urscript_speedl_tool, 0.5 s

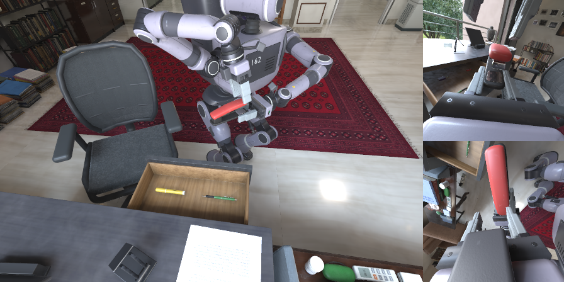R 85 387 583, 25 96 -9, -40 19 90, 56. L 78 480 597, -89 2 -45, -45 -2 89, 38. Camera 735, -3 72 69, 100 4 0

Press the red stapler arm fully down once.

speedl(in_tool([-0.011, -0.022, 0.085, -0.11, -0.10, -0.01]), a=5) # right
rq_move(95) # right
speedl(in_tool([0.000, 0.000, 0.000, 0.00, 0.00, 0.00]), a=5) # left
rq_move(178) # left
